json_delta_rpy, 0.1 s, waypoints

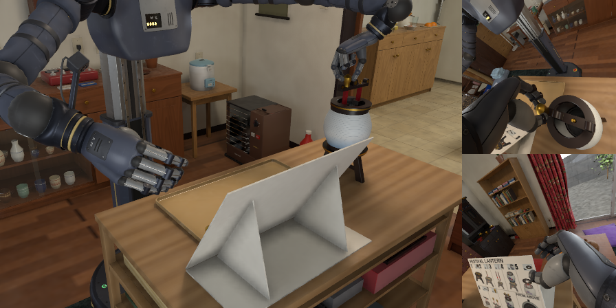R 655 -381 326, 18 86 -48, 98 -20 1, 34, tips 15 23 125, 21 71 125, 4 71 125, -12 72 122, -28 74 109. L 560 338 324, 0 0 -100, 83 56 0, 16, tips 14 -29 124, 24 -60 125, 7 -62 126, -10 -43 56, -22 -42 51. Base. Camera 1157 -756 618, -64 65 -41, 71 70 1

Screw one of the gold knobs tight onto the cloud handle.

{"right": {"position": {"x": 0.0, "y": 0.3, "z": 0.0}, "rotation": {"roll": -0.3, "pitch": 0.0, "yaw": -0.1}, "grip": 0.36, "thumb": {"thumb_x": 0.1, "thumb_y": -0.3, "thumb_z": 0.1}, "index": {"index_x": 0.0, "index_y": 0.1, "index_z": 0.0}, "middle": {"middle_x": 0.0, "middle_y": -0.6, "middle_z": 0.1}, "ring": {"ring_x": 0.0, "ring_y": -0.2, "ring_z": 0.0}, "little": {"little_x": 0.1, "little_y": -0.2, "little_z": 0.0}}, "left": {"position": {"x": 0.0, "y": 0.0, "z": 4.0}, "rotation": {"roll": 0.0, "pitch": 0.0, "yaw": 4.3}, "grip": 0.22, "thumb": {"thumb_x": 0.1, "thumb_y": 3.1, "thumb_z": -0.1}, "index": {"index_x": 0.1, "index_y": -2.8, "index_z": 0.1}, "middle": {"middle_x": 0.1, "middle_y": -3.0, "middle_z": 0.0}, "ring": {"ring_x": -0.3, "ring_y": 0.6, "ring_z": 0.2}, "little": {"little_x": 0.4, "little_y": 0.0, "little_z": -0.1}}, "base": {"forward": -0.1, "left": -1.1, "turn_left": 0.0}}
